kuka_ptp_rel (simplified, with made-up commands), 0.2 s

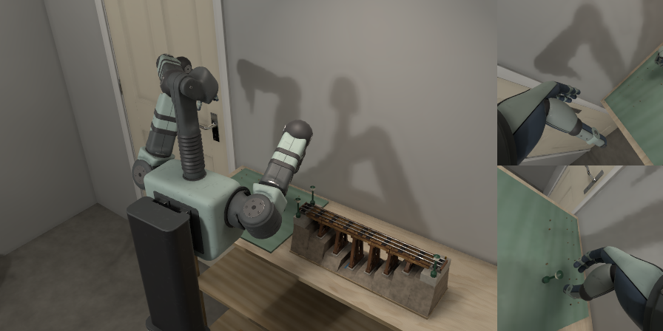R joints 119 -7 24 83 -3 -5 -34, 566 41 988, 0 0 -100, 68 74 0, 34, tips 12 16 105, 20 62 106, 6 63 106, -9 34 56. L joints 161 -14 -54 100 -58 -28 6, 482 328 1309, 0 0 -100, -100 0 0, 81, tips 13 10 103, 18 -89 104, 3 -89 105, -11 -90 102. Torso joints 825. Base. Camera -789 -888 2092, 66 54 -52, 60 -80 -6

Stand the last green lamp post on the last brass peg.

R: PTP_REL {A1 -2.97, A2 -1.77, A3 0.00, A4 -2.90, A5 0.46, A6 0.54, A7 0.36}
L: PTP_REL {A1 0.05, A2 -0.06, A3 -0.01, A4 0.07, A5 -0.01, A6 0.00, A7 -0.01}
